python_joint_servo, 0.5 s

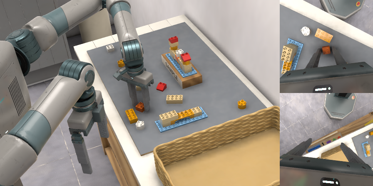R joints 114 39 -87 115 -65 98 -102, 494 -168 1039, 0 0 -100, 0 100 0, 128. L joints 102 67 -116 130 83 -75 131, 444 347 768, 0 0 -100, -93 38 0, 50. Torso joints 578. Base. Camera 967 -985 1931, -29 74 -61, 95 27 -13
right.servo_j([1.989, 0.688, -1.521, 2.005, -1.143, 1.715, -1.785])
right.gripper.move(0.128)
left.servo_j([1.777, 1.163, -2.033, 2.272, 1.448, -1.311, 2.290])
left.gripper.move(0.050)
torso.move(0.578)
base.move(0.000, 0.000, 0.000)

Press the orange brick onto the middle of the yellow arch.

left.servo_j([1.773, 1.162, -2.033, 2.268, 1.449, -1.308, 2.287])
left.gripper.move(0.020)
